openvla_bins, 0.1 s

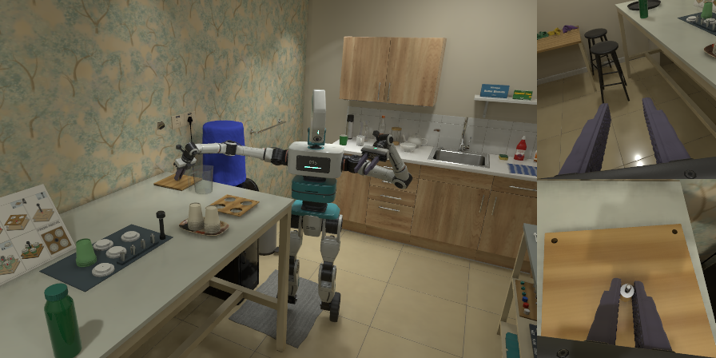R -562 -9 2389, -45 64 62, 64 -25 73, 16. L 444 -41 1839, -60 61 -51, -76 -23 61, 42. Base. Camera 1920, 2 -94 -34

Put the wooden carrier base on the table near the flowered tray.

128 119 125 128 128 128 1 128 128 128 128 128 128 84 128 128 128
